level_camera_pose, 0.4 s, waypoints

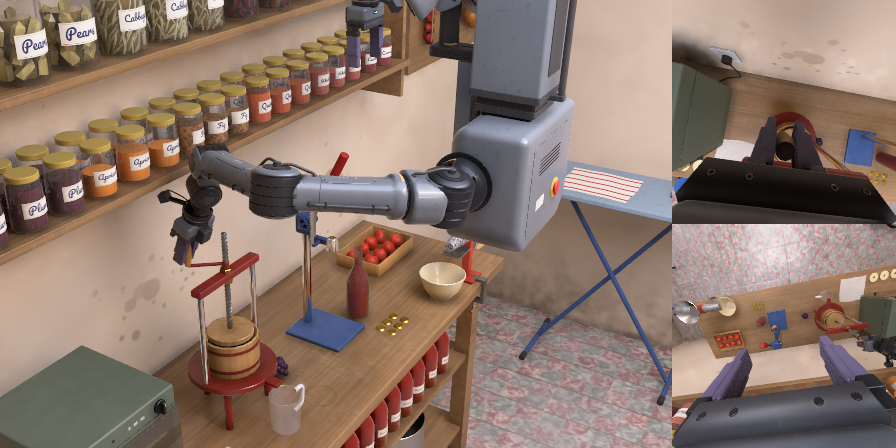R 69 502 1911, 0 100 0, -52 0 -85, 94. L -364 934 1723, -33 92 21, 53 0 85, 24. Base. Camera 2267, 0 44 90, 100 0 0
R517625728500600500448500415094 L409733681467592521553500585024 B500500500

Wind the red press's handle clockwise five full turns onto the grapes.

L417733701466592521552500585021
